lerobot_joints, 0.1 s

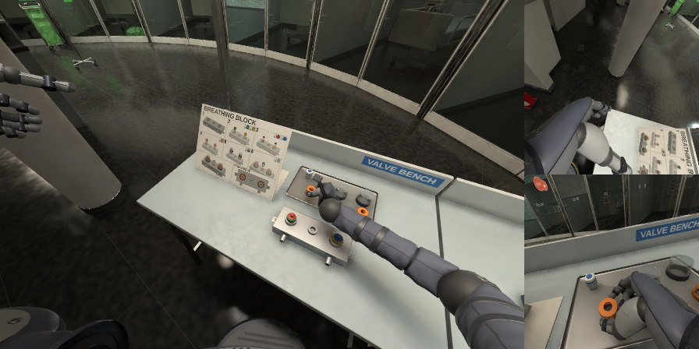R joints 39 31 -66 87 -6 -55 135, 647 -136 36, 52 48 -71, 68 -74 0, 20, tips 15 21 124, 15 70 125, 6 44 71, -10 40 63, -21 40 57. L joints 35 113 4 128 96 -92 149, 393 409 509, 71 -27 -65, 6 -90 43, 96, tips 15 12 123, 21 -106 124, 4 -106 125, -13 -107 122, -28 -104 102. Torso joints 769. Base. Camera 129 10 660, 68 8 -73, 12 -99 0
{"right_j1.pos": 38.6, "right_j2.pos": 31.3, "right_j3.pos": -66.1, "right_j4.pos": 86.7, "right_j5.pos": -5.9, "right_j6.pos": -55.3, "right_j7.pos": 134.6, "right_grip.pos": 21, "right_thumb_x.pos": 15.2, "right_thumb_y.pos": 21.5, "right_thumb_z.pos": 124.0, "right_index_x.pos": 15.5, "right_index_y.pos": 70.2, "right_index_z.pos": 125.0, "right_middle_x.pos": 6.2, "right_middle_y.pos": 43.5, "right_middle_z.pos": 70.8, "right_ring_x.pos": -9.9, "right_ring_y.pos": 40.0, "right_ring_z.pos": 63.1, "right_little_x.pos": -21.4, "right_little_y.pos": 39.6, "right_little_z.pos": 56.7, "left_j1.pos": 35.5, "left_j2.pos": 112.5, "left_j3.pos": 3.9, "left_j4.pos": 127.8, "left_j5.pos": 95.6, "left_j6.pos": -92.0, "left_j7.pos": 148.7, "left_grip.pos": 100, "left_thumb_x.pos": 15.0, "left_thumb_y.pos": 12.0, "left_thumb_z.pos": 123.1, "left_index_x.pos": 21.1, "left_index_y.pos": -105.7, "left_index_z.pos": 124.2, "left_middle_x.pos": 4.0, "left_middle_y.pos": -106.2, "left_middle_z.pos": 125.3, "left_ring_x.pos": -12.6, "left_ring_y.pos": -106.9, "left_ring_z.pos": 121.5, "left_little_x.pos": -28.2, "left_little_y.pos": -104.4, "left_little_z.pos": 102.2, "t1.pos": 768.5, "forward.pos": 0.0, "left.pos": 0.0, "turn_left.pos": 0.0}

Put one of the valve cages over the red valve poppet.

{"right_j1.pos": 39.3, "right_j2.pos": 33.6, "right_j3.pos": -65.5, "right_j4.pos": 91.8, "right_j5.pos": -3.1, "right_j6.pos": -56.9, "right_j7.pos": 131.7, "right_grip.pos": 6, "right_thumb_x.pos": 16.0, "right_thumb_y.pos": 31.9, "right_thumb_z.pos": 121.9, "right_index_x.pos": 16.5, "right_index_y.pos": 59.5, "right_index_z.pos": 123.0, "right_middle_x.pos": 6.1, "right_middle_y.pos": 43.5, "right_middle_z.pos": 68.5, "right_ring_x.pos": -9.9, "right_ring_y.pos": 40.1, "right_ring_z.pos": 60.3, "right_little_x.pos": -20.4, "right_little_y.pos": 40.6, "right_little_z.pos": 55.0, "left_j1.pos": 35.5, "left_j2.pos": 112.6, "left_j3.pos": 3.9, "left_j4.pos": 127.9, "left_j5.pos": 95.7, "left_j6.pos": -92.0, "left_j7.pos": 148.7, "left_grip.pos": 100, "left_thumb_x.pos": 15.0, "left_thumb_y.pos": 12.0, "left_thumb_z.pos": 123.1, "left_index_x.pos": 21.1, "left_index_y.pos": -105.6, "left_index_z.pos": 124.2, "left_middle_x.pos": 4.0, "left_middle_y.pos": -106.2, "left_middle_z.pos": 125.3, "left_ring_x.pos": -12.6, "left_ring_y.pos": -106.9, "left_ring_z.pos": 121.5, "left_little_x.pos": -28.2, "left_little_y.pos": -104.4, "left_little_z.pos": 102.2, "t1.pos": 768.6, "forward.pos": -0.2, "left.pos": 0.0, "turn_left.pos": 0.0}
